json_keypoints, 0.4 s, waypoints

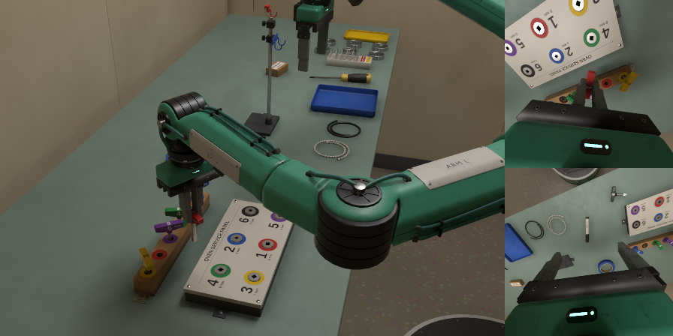R 578 25 326, 0 0 -100, 0 100 0, 110. L 668 421 130, -1 -1 -100, 44 90 -1, 12. Camera 207 1140 760, 36 -77 -53, -91 -42 0
{"right": {"points": [578.1, 25.0, 446.2, 577.8, -40.3, 326.3, 578.0, 89.7, 326.0]}, "left": {"points": [668.8, 422.1, 250.1, 674.8, 435.7, 130.0, 660.8, 407.1, 130.2]}}

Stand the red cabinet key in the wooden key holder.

{"right": {"points": [577.9, 24.9, 446.1, 577.7, -40.2, 326.2, 577.8, 89.8, 326.1]}, "left": {"points": [721.9, 457.3, 243.8, 723.6, 466.9, 123.8, 719.3, 447.1, 123.8]}}
